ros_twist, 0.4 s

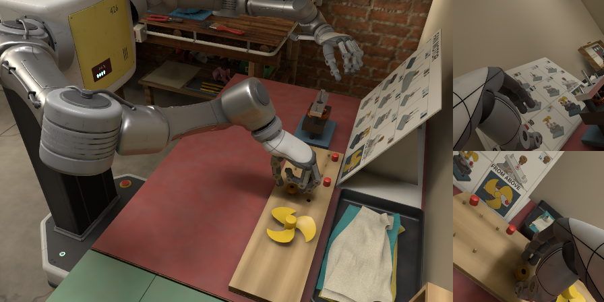R 668 -110 50, 0 0 -100, 100 8 0, 36, tips 14 25 134, 26 76 135, 7 77 135, -11 43 71. L 690 325 119, 45 -58 -69, -54 43 -72, 39, tips 14 -23 134, 25 -79 136, 7 -79 135, -11 -80 132. Base. Camera 785 -778 677, -30 72 -63, 92 39 1

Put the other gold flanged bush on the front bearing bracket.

right_twist: {linear: {x: 0.000, y: 0.002, z: -0.016}, angular: {x: 0.00, y: 0.00, z: 0.00}}
right_gripper: {position: 0.036}
right_thumb: {thumb_x: 0.000, thumb_y: 0.000, thumb_z: 0.000}
right_index: {index_x: 0.000, index_y: 0.000, index_z: 0.000}
right_middle: {middle_x: 0.000, middle_y: 0.000, middle_z: 0.000}
right_ring: {ring_x: 0.000, ring_y: 0.000, ring_z: 0.000}
left_twist: {linear: {x: 0.000, y: 0.000, z: 0.000}, angular: {x: 0.00, y: 0.00, z: 0.00}}
left_gripper: {position: 0.039}
left_thumb: {thumb_x: 0.000, thumb_y: 0.000, thumb_z: 0.000}
left_index: {index_x: 0.000, index_y: 0.000, index_z: 0.000}
left_middle: {middle_x: 0.000, middle_y: 0.000, middle_z: 0.000}
left_ring: {ring_x: 0.000, ring_y: 0.000, ring_z: 0.000}
cmd_vel: {linear: {x: 0.000, y: 0.000}, angular: {z: 0.000}}
